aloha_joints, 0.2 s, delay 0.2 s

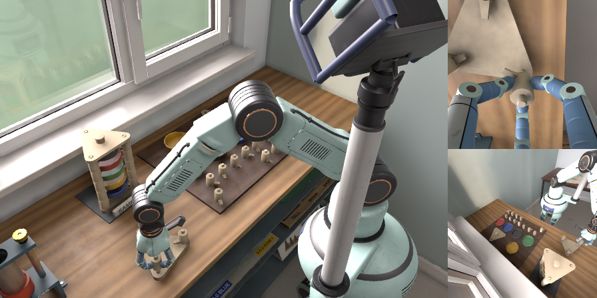R joints -51 45 93 -6 39 -85, 341 432 77, 2 1 -100, -77 64 -1, 23, tips 0 -20 146, 17 10 146, -17 10 146. Torso joints 318. Base. Camera -195 761 1041, 50 -56 -66, -74 -67 2
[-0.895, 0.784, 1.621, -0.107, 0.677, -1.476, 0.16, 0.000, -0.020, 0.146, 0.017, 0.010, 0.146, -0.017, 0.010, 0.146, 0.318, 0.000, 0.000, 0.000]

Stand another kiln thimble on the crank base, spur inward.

[-0.889, 0.823, 1.627, -0.106, 0.623, -1.471, 0.06, 0.000, 0.003, 0.134, -0.010, -0.006, 0.127, 0.011, -0.007, 0.127, 0.318, 0.000, 0.000, 0.000]
